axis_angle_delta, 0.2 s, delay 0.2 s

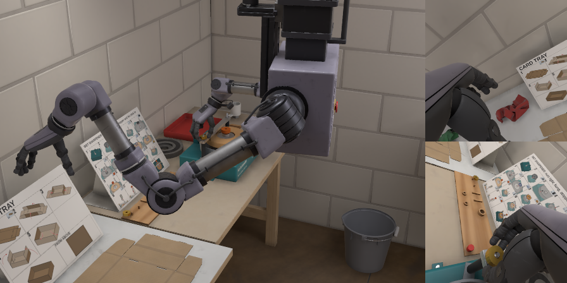R 449 -560 183, 0 -1 -100, 77 63 -1, 32, tips 15 23 124, 23 71 125, 5 71 125, -11 40 66, -27 38 60. L 593 424 527, 0 0 -100, -100 0 0, 96, tips 15 12 123, 26 -105 124, 5 -106 125, -16 -106 122, -40 -102 103. Base. Camera -112 1562 1202, 22 -88 -43, -97 -23 -1

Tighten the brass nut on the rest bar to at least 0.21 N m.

right position: 0.0 -0.1 0.1; rotation: 0.01 0.00 1.00 44.5; gripper: 3.2; thumb: 0.0 0.0 0.0; index: 0.0 0.0 0.0; ring: 0.0 0.0 0.0; little: 0.0 0.0 0.0
left position: 0.0 0.0 0.0; thumb: 0.0 0.0 0.0
base: 0.0 0.0 0.0
